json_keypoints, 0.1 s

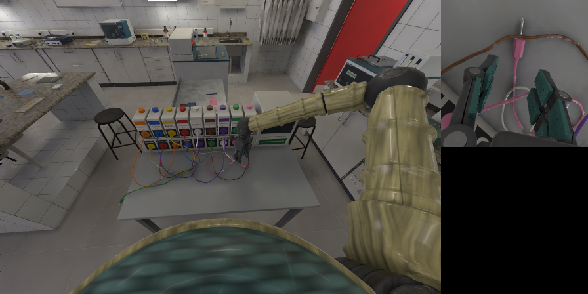R 680 -171 76, -2 -2 -100, -64 77 0, 52. Camera 129 -6 777, 67 -5 -74, -7 -100 0
{"arm": {"points": [682.6, -168.8, 196.3, 702.9, -198.8, 76.3, 656.7, -143.3, 76.3]}}

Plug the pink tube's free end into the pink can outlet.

{"arm": {"points": [680.6, -170.1, 189.0, 694.7, -189.0, 69.0, 663.2, -153.8, 69.1]}}
